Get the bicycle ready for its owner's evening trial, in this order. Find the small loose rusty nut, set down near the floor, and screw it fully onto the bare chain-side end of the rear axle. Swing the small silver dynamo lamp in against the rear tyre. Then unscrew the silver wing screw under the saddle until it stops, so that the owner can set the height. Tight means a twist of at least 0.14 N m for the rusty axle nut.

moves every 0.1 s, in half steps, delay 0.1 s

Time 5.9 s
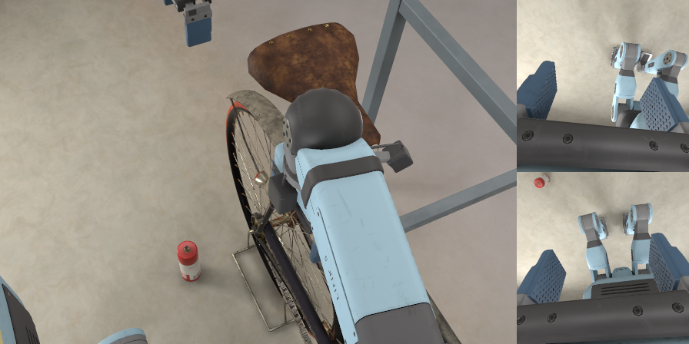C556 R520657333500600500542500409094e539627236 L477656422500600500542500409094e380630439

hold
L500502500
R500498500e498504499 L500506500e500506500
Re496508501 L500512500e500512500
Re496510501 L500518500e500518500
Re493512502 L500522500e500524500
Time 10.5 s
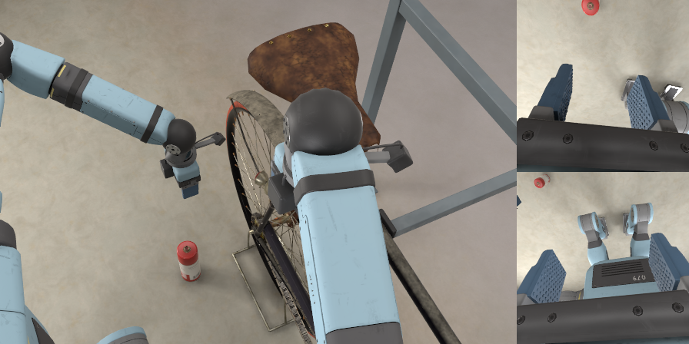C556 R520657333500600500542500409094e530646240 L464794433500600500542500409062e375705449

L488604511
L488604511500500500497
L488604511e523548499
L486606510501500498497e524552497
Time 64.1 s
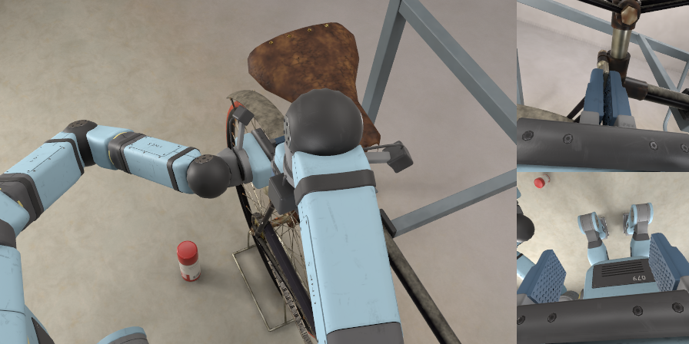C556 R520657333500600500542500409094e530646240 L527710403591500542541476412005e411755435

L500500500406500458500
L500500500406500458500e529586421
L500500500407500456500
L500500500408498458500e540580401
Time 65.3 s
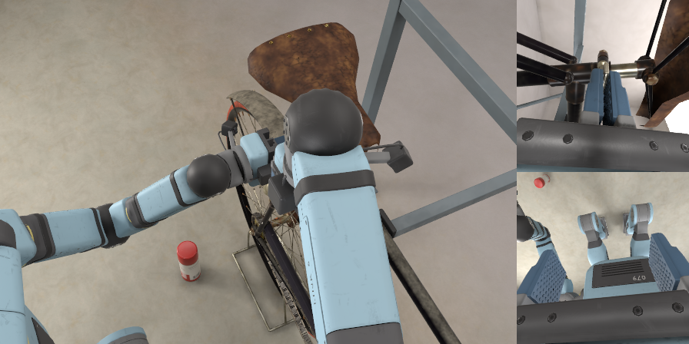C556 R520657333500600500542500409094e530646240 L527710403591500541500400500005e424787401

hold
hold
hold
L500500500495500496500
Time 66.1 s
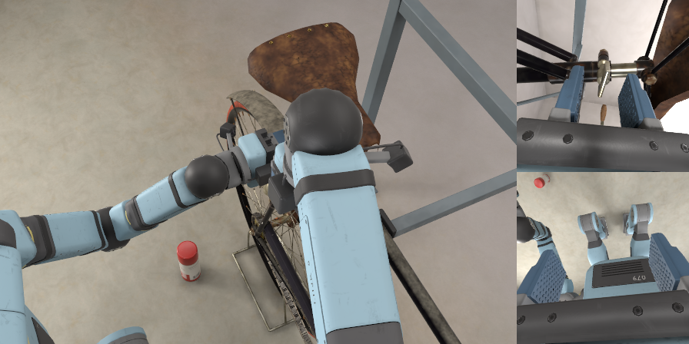C556 R520657333500600500542500409094e530646240 L525710403591500542499400504051e424788399

L450500478500500500512e473510500
L438500472e466512502
L433500468e465514497
L436500469e470514495
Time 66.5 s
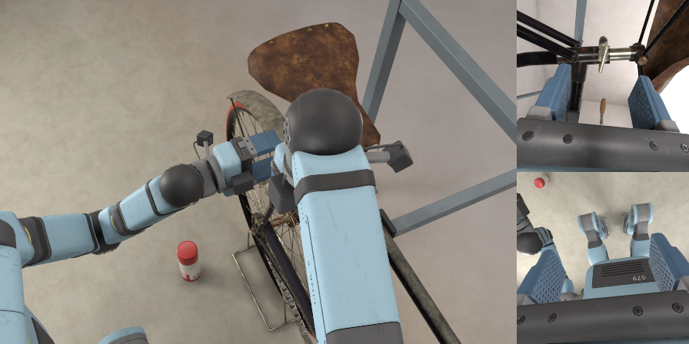C556 R520657333500600500542500409094e530646240 L514710397591500542498400504065e419791399

L445500474e474510496
L460500481
L475500488
L489500494
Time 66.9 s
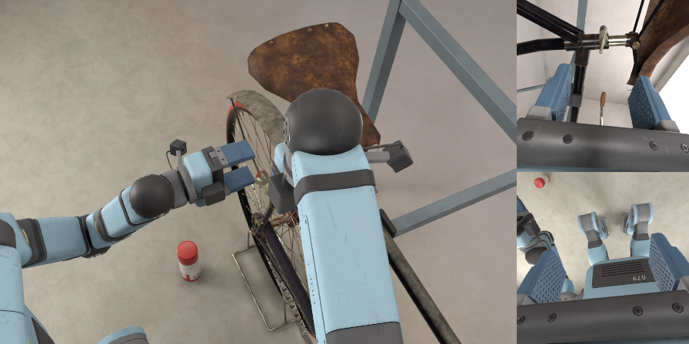C556 R520657333500600500542500409094e530646240 L503710392591500542498400504065e413794398

hold
hold
hold
hold
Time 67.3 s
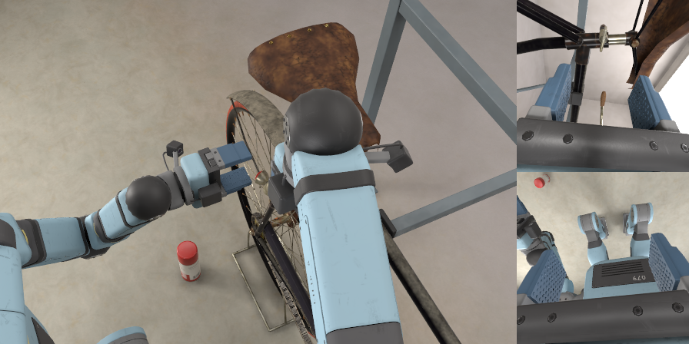C556 R520657333500600500542500409094e530646240 L502710392591500542499400504065e412794397

hold
hold
hold
hold
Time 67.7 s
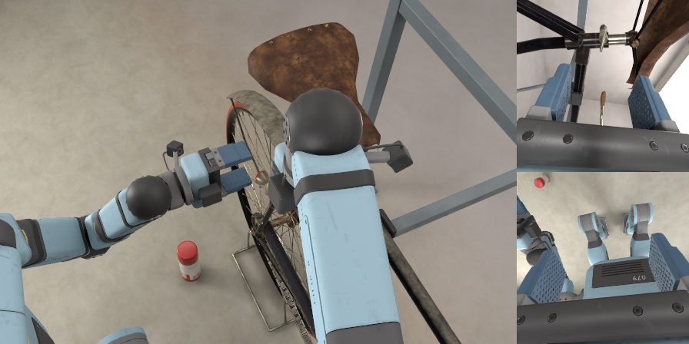C556 R520657333500600500542500409094e530646240 L502710392591500542499400504065e412794397

hold
hold
hold
hold
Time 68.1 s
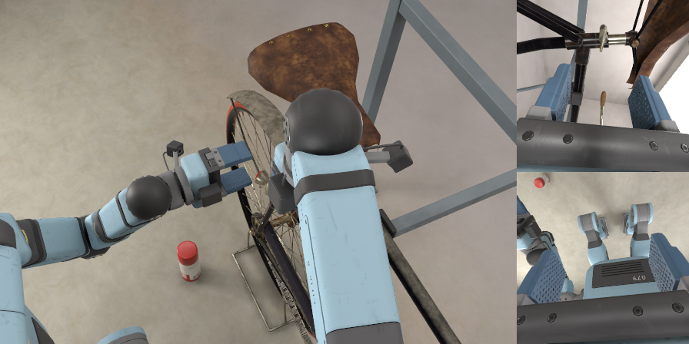C556 R520657333500600500542500409094e530646240 L502710392591500542499400504065e412794397

hold
hold
hold
hold
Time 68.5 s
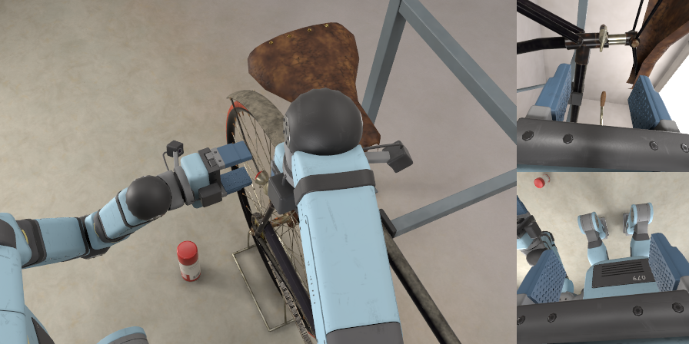C556 R520657333500600500542500409094e530646240 L502710392591500542498400504065e412794397

done
